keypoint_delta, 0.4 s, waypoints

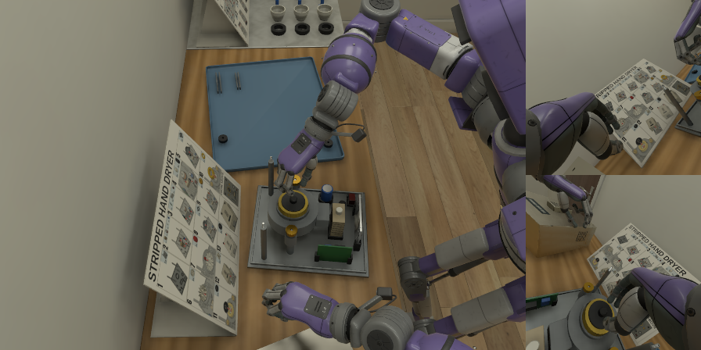R 67 859 663, -2 100 -4, -82 -4 -57, 25, tips 15 27 124, 24 67 125, 6 67 125, -10 40 66. L 22 846 361, -47 86 21, 77 51 -38, 19, tips 15 -30 124, 23 -63 125, 6 -63 125, -10 -40 66. Base. Camera 1027, -1 78 63, 100 1 0

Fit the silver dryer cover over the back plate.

R561513592464501477485492482t500503500i500495500m500496500r500500501 L486470450544515487530517515t500507500i500493500m500493500 B500500500
